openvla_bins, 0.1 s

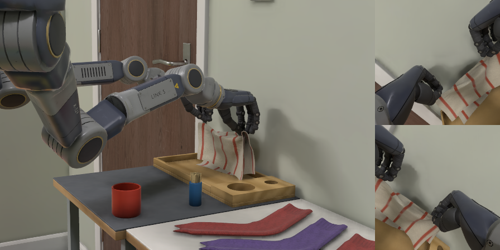R 135 8 1444, 35 81 46, 70 -56 45, 0, tips 15 37 123, 22 48 125, 4 48 125, -13 47 122, -28 49 109. L 50 -20 1588, 45 84 31, -83 52 -21, 0, tips 14 -43 122, 20 -50 125, 5 -50 124, -13 -48 122, -28 -49 109. Base. Camera 413, 1 -98 -19

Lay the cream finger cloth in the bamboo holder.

127 134 129 128 128 128 0 128 128 128 128 128 128 128 128 128 128 128 128 128 128 128 127 135 128 128 128 128 0 128 128 128 128 128 128 128 128 128 128 128 128 128 128 128 128 128 128
